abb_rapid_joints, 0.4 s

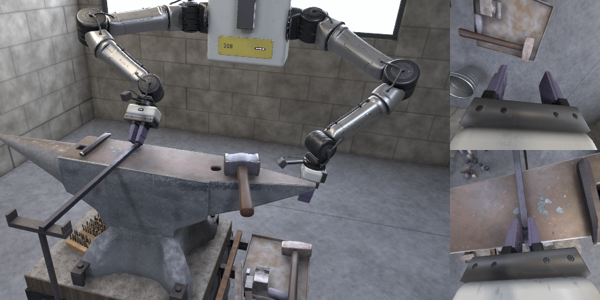R joints 87 48 -118 116 23 -60 98, 549 -232 445, 71 -1 -71, -1 -100 0, 14. L joints 62 55 -103 102 67 -51 -31, 428 288 278, 3 -15 -99, -100 -9 -2, 60. Torso joints 270. Base. Camera 1429 252 914, -87 -20 -45, -25 97 4
T_ROB_R: MoveAbsJ [87.4,48.3,-118.5,116.0,22.7,-59.7,98.1], vmax, fine, tool0;
T_ROB_R: g_MoveTo 13.7;
T_ROB_L: MoveAbsJ [61.9,55.2,-103.3,102.1,67.4,-51.2,-31.0], vmax, fine, tool0;
T_ROB_L: g_MoveTo 59.7;
Set_torso [269.5];
Set_base [0.0,0.0,0.0];

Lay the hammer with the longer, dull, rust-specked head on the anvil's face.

T_ROB_R: g_MoveTo 0.3;
T_ROB_L: MoveAbsJ [54.6,48.0,-106.8,87.4,64.9,-41.7,-35.1], vmax, fine, tool0;
